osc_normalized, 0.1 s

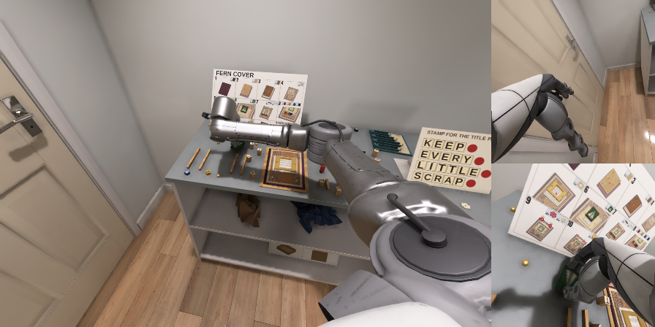R 769 -353 35, 2 -1 -100, 55 -84 2, 39, tips 14 23 134, 25 77 135, 7 80 135, -11 44 64. L 424 499 301, 0 0 -100, -100 0 0, 104, tips 9 10 133, 25 -112 135, 7 -113 135, -11 -113 131. Base. Head -29 41. Camera 128 -39 536, 66 -36 -66, -48 -88 0

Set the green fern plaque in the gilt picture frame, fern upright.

[-0.001, -0.001, 0.009, 0.000, 0.000, 0.000, 0.53, 0.000, 0.000, 0.000, 0.000, 0.000, 0.000, 0.000, 0.000, 0.000, 0.000, 0.000, 0.000, 0.000, 0.000, 0.000, 0.000, 0.000, 0.000, -1.00, 0.000, 0.000, 0.000, 0.000, 0.000, 0.000, 0.000, 0.000, 0.000, 0.000, 0.000, 0.000, 0.000, 0.000, 0.000, 0.000, 0.000]
